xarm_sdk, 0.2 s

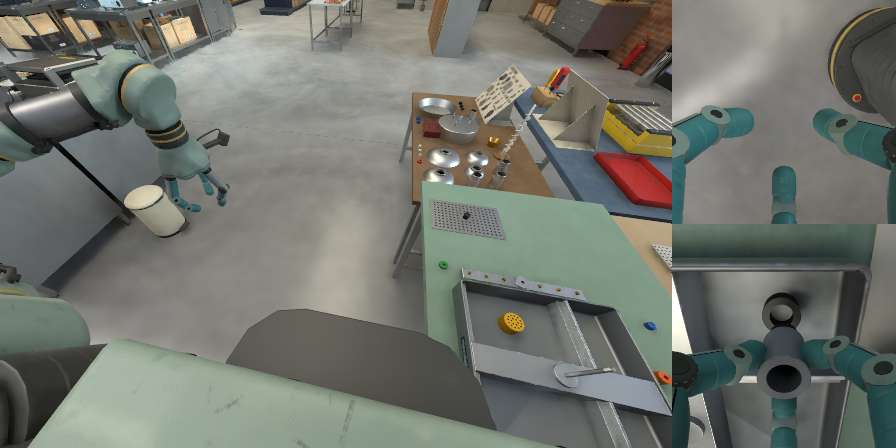R 124 -605 127, 0 0 -100, -86 51 0, 25, tips 0 -21 145, 18 10 146, -17 10 146. L 409 384 289, 0 0 -100, 0 -100 0, 46, tips 0 31 147, 27 -16 147, -27 -15 147. Base. Camera 98 14 662, 62 13 -78, 20 -98 0
right.set_servo_cartesian([123.5, -604.7, 126.8, 179.9, 0.1, -120.8])
right.set_gripper_position(152)
right.move_thumb(0.0, -21.3, 145.1)
right.move_index(17.7, 10.4, 146.0)
right.move_middle(-17.5, 10.2, 145.6)
left.set_servo_cartesian([408.7, 383.9, 289.4, 180.0, 0.1, 0.1])
left.set_gripper_position(275)
left.move_thumb(0.0, 30.7, 146.6)
left.move_index(27.1, -15.8, 146.7)
left.move_middle(-26.8, -15.4, 146.7)
base.move(0.0, 0.0, 0.0)

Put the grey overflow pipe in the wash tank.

right.set_servo_cartesian([124.7, -606.1, 99.6, 180.0, 0.1, -120.8])
right.set_gripper_position(64)
right.move_thumb(0.0, 4.9, 130.7)
right.move_index(-16.3, -9.9, 120.1)
right.move_middle(16.2, -6.4, 121.6)
left.set_servo_cartesian([408.7, 383.8, 289.6, 180.0, 0.0, 0.1])
left.set_gripper_position(272)
left.move_thumb(0.0, 30.9, 146.7)
left.move_index(26.7, -15.5, 146.1)
left.move_middle(-26.4, -15.1, 146.1)
